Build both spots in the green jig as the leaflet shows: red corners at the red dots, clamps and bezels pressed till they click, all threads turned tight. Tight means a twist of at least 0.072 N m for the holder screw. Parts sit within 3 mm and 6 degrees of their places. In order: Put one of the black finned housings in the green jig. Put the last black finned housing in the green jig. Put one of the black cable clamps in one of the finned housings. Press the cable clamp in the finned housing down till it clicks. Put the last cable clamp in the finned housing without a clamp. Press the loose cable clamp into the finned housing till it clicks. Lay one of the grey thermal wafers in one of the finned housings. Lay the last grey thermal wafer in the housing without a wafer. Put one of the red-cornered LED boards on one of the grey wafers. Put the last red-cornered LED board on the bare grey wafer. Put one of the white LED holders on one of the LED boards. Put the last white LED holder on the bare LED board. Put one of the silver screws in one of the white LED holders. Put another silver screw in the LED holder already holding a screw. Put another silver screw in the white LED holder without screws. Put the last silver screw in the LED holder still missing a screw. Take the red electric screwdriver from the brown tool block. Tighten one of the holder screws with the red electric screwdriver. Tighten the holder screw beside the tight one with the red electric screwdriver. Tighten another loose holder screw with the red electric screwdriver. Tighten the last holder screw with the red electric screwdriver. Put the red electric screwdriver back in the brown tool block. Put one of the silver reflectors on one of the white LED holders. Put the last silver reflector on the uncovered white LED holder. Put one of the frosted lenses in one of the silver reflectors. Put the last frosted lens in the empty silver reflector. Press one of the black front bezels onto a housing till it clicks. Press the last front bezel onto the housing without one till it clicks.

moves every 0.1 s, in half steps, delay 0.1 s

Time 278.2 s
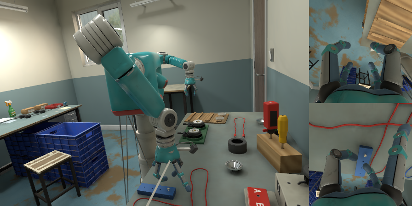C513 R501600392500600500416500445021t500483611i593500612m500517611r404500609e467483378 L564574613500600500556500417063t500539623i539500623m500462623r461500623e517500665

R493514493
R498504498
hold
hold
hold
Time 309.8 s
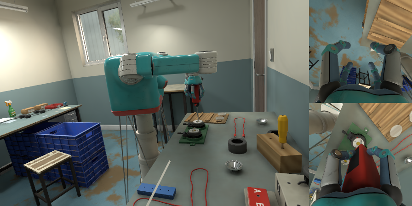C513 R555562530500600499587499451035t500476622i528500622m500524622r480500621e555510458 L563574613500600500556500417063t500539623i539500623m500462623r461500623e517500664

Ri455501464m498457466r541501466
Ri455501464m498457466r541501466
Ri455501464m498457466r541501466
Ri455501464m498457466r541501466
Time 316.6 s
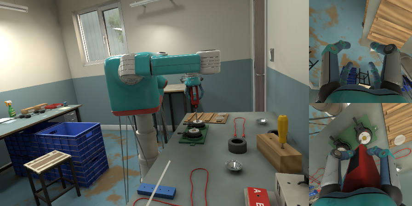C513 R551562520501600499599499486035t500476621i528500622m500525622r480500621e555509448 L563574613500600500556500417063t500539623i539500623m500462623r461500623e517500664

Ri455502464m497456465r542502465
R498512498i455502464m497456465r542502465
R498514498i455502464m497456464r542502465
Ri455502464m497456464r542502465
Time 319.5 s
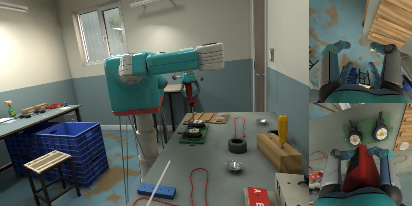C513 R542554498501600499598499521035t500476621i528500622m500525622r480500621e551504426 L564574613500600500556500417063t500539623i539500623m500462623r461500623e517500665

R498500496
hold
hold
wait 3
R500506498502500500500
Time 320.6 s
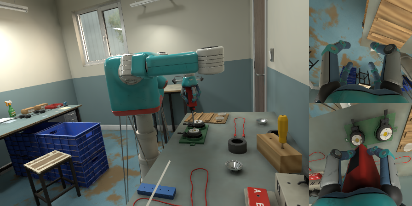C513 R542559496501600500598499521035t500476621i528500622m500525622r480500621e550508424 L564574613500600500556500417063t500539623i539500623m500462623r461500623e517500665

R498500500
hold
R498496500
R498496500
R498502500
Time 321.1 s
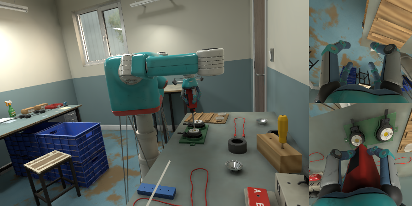C513 R542560496501600500598499521035t500476621i528500622m500525622r480500621e550508424 L564574613500600500556500417063t500539623i539500623m500462623r461500623e517500664

R498506500
R498508500
R498512500
hold
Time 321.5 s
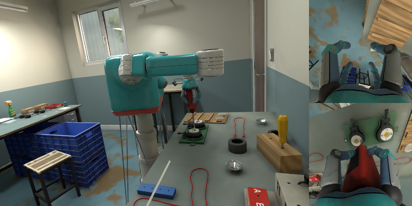C513 R542561496502600500598498521035t500477621i528500622m500525622r480500621e550509424 L564574613500600500556500417063t500539623i539500623m500462623r461500623e517500664

hold
hold
hold
hold
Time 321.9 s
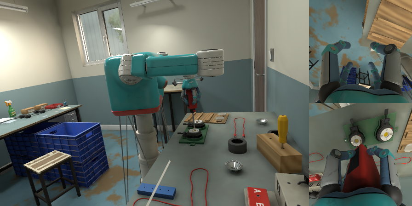C513 R542561496502600500598498521035t500477621i528500622m500525622r480500621e550509424 L564574613500600500556500417063t500539623i539500623m500462623r461500623e517500664

R498512498
hold
hold
hold
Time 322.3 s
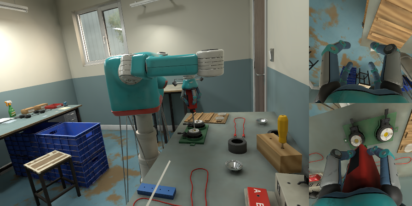C513 R542561496502600500598498521035t500477621i528500622m500525622r480500621e550509424 L563574613500600500556500417063t500539623i539500623m500462623r461500623e517500664

hold
hold
hold
R498510498
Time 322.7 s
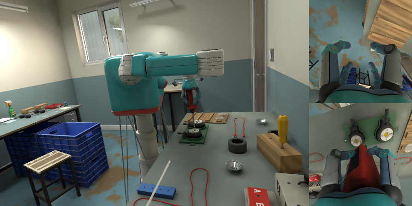C513 R542561496502600500598499521035t500477621i528500622m500525622r480500621e550509424 L564574613500600500556500417063t500539623i539500623m500462623r461500623e517500664

R498512498
hold
Ri455499465r541499466
hold
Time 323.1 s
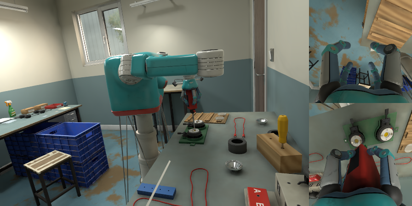C513 R542562496502600500598498521035t500477621i528500622m500525622r480500621e550509424 L563574613500600500556500417063t500539623i539500623m500462623r461500623e517500664

hold
hold
R498512498
hold
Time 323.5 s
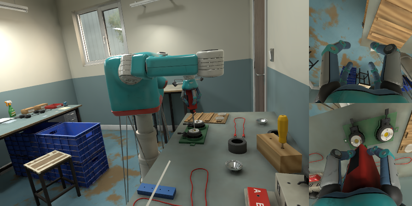C513 R542562496502600500598498521035t500477621i528500622m500525622r480500621e550509424 L564574613500600500556500417063t500539623i539500623m500462623r461500623e517500664

hold
hold
hold
R498510498
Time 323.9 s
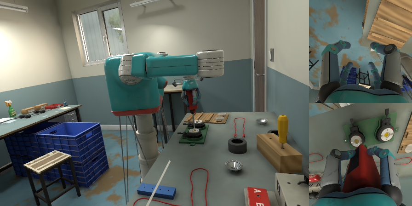C513 R542562496502600500598499521035t500477621i528500622m500525622r480500621e550510424 L564574613500600500556500417063t500539623i539500623m500462623r461500623e517500664

R498512498
hold
hold
hold
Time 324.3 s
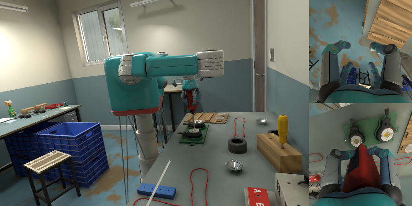C513 R542562496502600500598498521035t500477621i528500622m500525622r480500621e550510424 L563574613500600500556500417063t500539623i539500623m500462623r461500623e517500664

hold
hold
hold
hold
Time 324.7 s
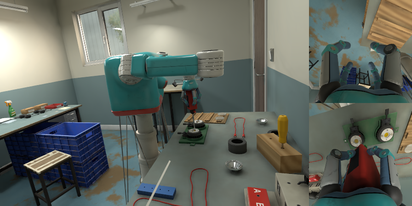C513 R542562497502600500598498521035t500477621i528500622m500525622r480500621e550510424 L564574613500600500556500417063t500539623i539500623m500462623r461500623e517500664

hold
hold
R496512496
hold
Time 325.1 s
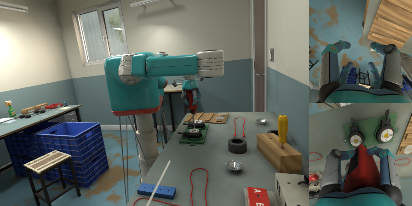C513 R542562497502600500597498524035t500477621i528500622m500525622r480500621e550510424 L564574613500600500556500417063t500539623i539500623m500462623r461500623e517500664

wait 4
R498506496
R498502496500506502500
R498502498500498502500
R498502498500488502500
R498502498500476500500
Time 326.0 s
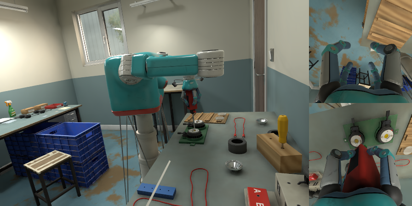C513 R542562496501600500596499528035t500477621i528500622m500525622r480500621e550510424 L564574613500600500556500417063t500539623i539500623m500462623r461500623e517500665

R498502498500468500500
R498502498500470502500
R498500498500478502500
R498490498
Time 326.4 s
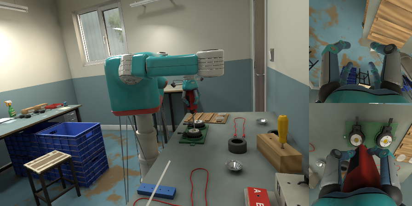C513 R542562496501600500588499548035t500477621i528500622m500525622r480500621e550509424 L564574613500600500556500417063t500539623i539500623m500462623r461500623e517500665

R498476498
R493464489500510500500
R487460475500522500500
R484468464500530500500
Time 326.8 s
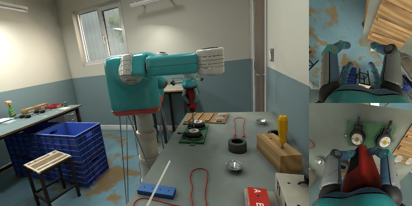C513 R542558495501600500588499548035t500477621i528500622m500525622r480500621e549507423 L564574613500600500556500417063t500539623i539500623m500462623r461500623e517500665

R481476460500534500500
R484490468500528500500
R490500481500518500500
R495502493
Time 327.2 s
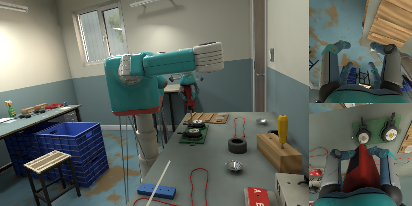C513 R538554487501600500597499526035t500477621i528500622m500525622r480500621e545504415 L564574613500600500556500417063t500539623i539500623m500462623r461500623e517500665

R498498498
hold
hold
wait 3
R500506502500500498500
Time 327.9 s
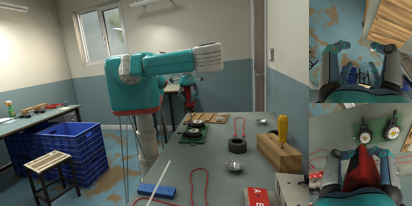C513 R538555486501600500597500524035t500477621i528500622m500525622r480500621e545504414 L564574613500600500556500417063t500539623i539500623m500462623r461500623e517500665

R500518502
R498520502
R498516500
hold
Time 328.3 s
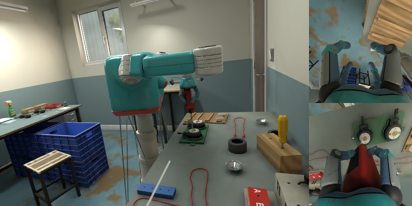C513 R538558487501600500597499524035t500477621i528500622m500525622r480500621e545507415 L564574613500600500556500417063t500539623i539500623m500462623r461500623e517500665

hold
R498496500
hold
hold
R498502500
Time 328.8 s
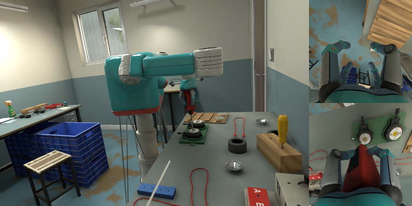C513 R538560487501600500597499524035t500477621i528500622m500525622r480500621e545508415 L564574613500600500556500417063t500539623i539500623m500462623r461500623e517500665

R498508500i455499465m501456464r541499466
R498510500
R498510500
R498512500
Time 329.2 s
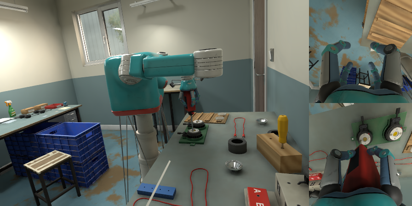C513 R538561487502600500597498524035t500477621i528500622m500525622r480500621e545508415 L564574613500600500556500417063t500539623i539500623m500462623r461500623e517500665

hold
hold
Rr541500464
hold
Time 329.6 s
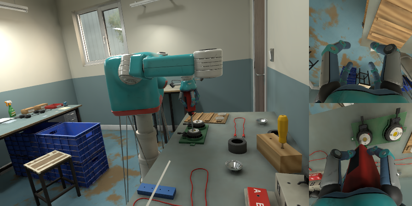C513 R538561487502600500597498524035t500477621i528500622m500525622r480500621e545509415 L564574613500600500556500417063t500539623i539500623m500462623r461500623e517500664

R498510498
hold
hold
R498512498
